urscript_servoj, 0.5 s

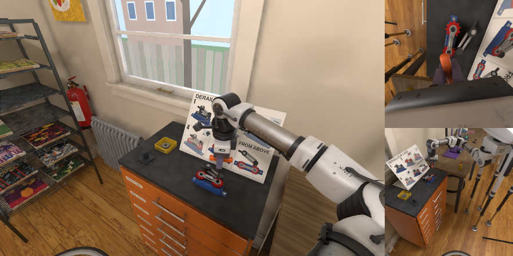R joints 74 99 -80 105 -79 97 -41, 695 -169 151, 1 0 -100, 96 -29 1, 15. Torso joints 687. Base. Head -8 33. Camera 258 -12 594, 83 -12 -55, -14 -99 0
servoj([1.2847, 1.7236, -1.4013, 1.8239, -1.3815, 1.6874, -0.7129])
rq_move(220)
set_torso([0.687])
set_base([0.000, 0.000, 0.0000])
set_head([-0.1382, 0.5771])

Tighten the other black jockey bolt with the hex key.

servoj([1.2856, 1.6998, -1.3843, 1.8318, -1.3982, 1.7119, -1.8670])
rq_move(255)
set_torso([0.688])
